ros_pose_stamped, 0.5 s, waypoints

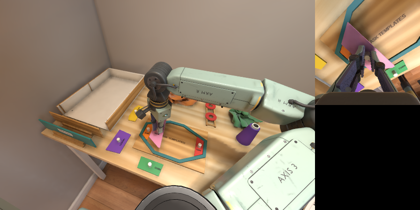R 529 132 71, 0 0 -100, -64 -77 1, 11. Base. Camera 233 29 507, 68 25 -69, 34 -94 0
pose: {position: {x: 0.5294, y: 0.1319, z: 0.0707}, orientation: {x: 0.941, y: -0.339, z: -0.001, w: 0.003}}
gripper: {position: 0.0114}
base: {forward: 0.0000, left: 0.0000, turn_left: 0.000}

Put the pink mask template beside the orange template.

pose: {position: {x: 0.5307, y: 0.1388, z: 0.0630}, orientation: {x: 0.940, y: -0.340, z: -0.001, w: 0.000}}
gripper: {position: 0.0005}
base: {forward: -0.0001, left: -0.0002, turn_left: 0.000}
